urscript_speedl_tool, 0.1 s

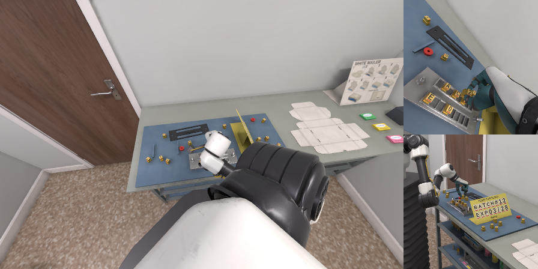R 52 587 366, 16 99 4, -19 -1 98, 4, tips 15 33 124, 16 59 125, 7 45 63, -10 42 56, -22 41 51. Base. Head -46 53. Camera 1548, 0 80 60, 100 0 0

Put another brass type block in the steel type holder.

speedl(in_tool([0.000, 0.000, 0.000, 0.00, 0.00, 0.00]), a=5)
rq_move(255)
set_thumb([0.000, 0.000, 0.000])
set_index([0.000, 0.000, 0.000])
set_middle([0.000, 0.000, 0.000])
set_ring([0.000, 0.000, 0.000])
set_little([0.000, 0.000, 0.000])
set_base([0.000, 0.000, 0.00])
set_head([0.00, 0.00])
